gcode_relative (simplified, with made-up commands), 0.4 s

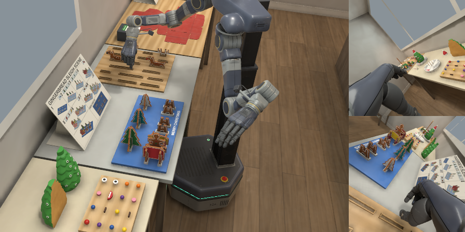R 468 -153 954, 0 -2 -100, 37 93 -2, 10, tips 15 29 124, 15 65 125, 7 44 74, -10 40 66, -21 39 60. L 233 697 1169, 39 27 -88, -73 -49 -48, 96, tips 15 12 123, 21 -106 124, 4 -106 125, -13 -107 122, -28 -104 102. Base. Camera 694 1597 2128, -20 -72 -66, -97 22 6

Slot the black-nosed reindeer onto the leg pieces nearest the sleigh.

T1 G91 G1 X18.7 Y-95.9 Z0.2 A0.7 B0.0 C0.0 S9.7
